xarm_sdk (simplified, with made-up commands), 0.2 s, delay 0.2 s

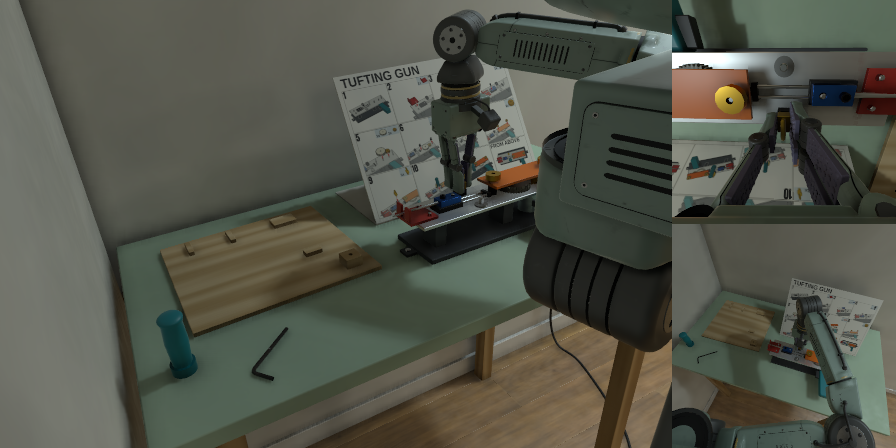R 621 -254 101, 1 -4 -100, 18 98 -4, 13. Base. Camera 58 382 457, 75 -48 -46, -58 -81 -9
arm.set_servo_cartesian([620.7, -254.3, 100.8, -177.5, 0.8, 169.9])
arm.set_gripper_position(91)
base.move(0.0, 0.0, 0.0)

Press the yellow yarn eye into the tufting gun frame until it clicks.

arm.set_servo_cartesian([620.7, -254.3, 95.8, -177.6, 0.4, 170.0])
arm.set_gripper_position(0)
base.move(-0.1, 0.0, 0.0)
